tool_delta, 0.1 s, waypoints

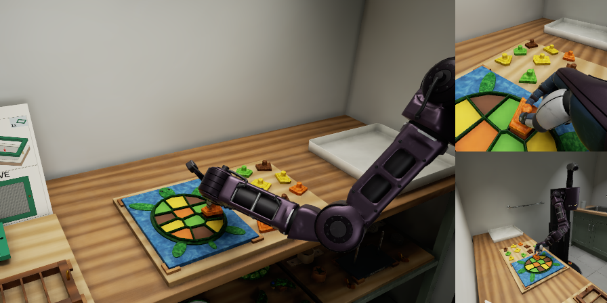R -9 607 922, -40 83 39, 71 0 70, 4, tips 12 28 104, 13 53 105, 5 37 57, -8 35 51, -18 34 46. Base. Camera 679, 2 45 89, 100 -4 0

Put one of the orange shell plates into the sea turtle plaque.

R500500500499500502497t501504499i500496499m500500501r500500500l500500500 B500500500
